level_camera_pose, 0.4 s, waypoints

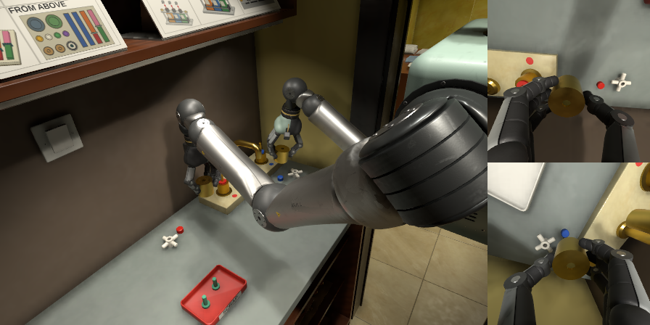R 87 547 962, -18 98 8, -98 -19 8, 45, tips 0 -29 145, 23 24 146, 0 33 147, -23 24 146. L -172 534 779, -1 100 0, -60 0 -80, 45, tips 0 29 144, 23 -24 145, 0 -33 147, -23 -25 146. Base. Camera 664, -5 51 86, 100 9 0
R522637490482598508402481508045t500500500i500500500m500500500r500500500 L457634445499600500440500420045t500500500i500500500m500500500r500500500 B500500500

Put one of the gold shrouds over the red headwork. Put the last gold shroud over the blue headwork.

R505625511489599507401488512030t500514496i500495499m500484497r500496499 L467624465500600500439500421030t500487496i500503499m500515497r500504499
